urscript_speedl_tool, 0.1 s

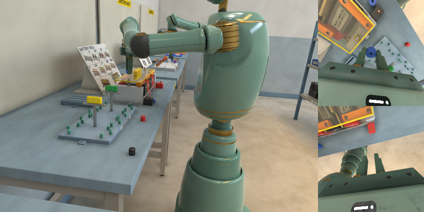R 86 166 1627, 1 100 0, 16 0 99, 20. L -137 214 1226, 1 100 -1, 36 -1 -93, 28. Base. Camera 397, 2 30 95, 100 -5 0

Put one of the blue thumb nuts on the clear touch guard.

speedl(in_tool([0.000, 0.000, 0.000, 0.00, 0.00, 0.00]), a=5) # right
rq_move(208) # right
speedl(in_tool([0.026, -0.125, -0.004, 0.01, 0.02, -0.08]), a=5) # left
rq_move(217) # left
set_base([0.000, 0.000, 0.00])
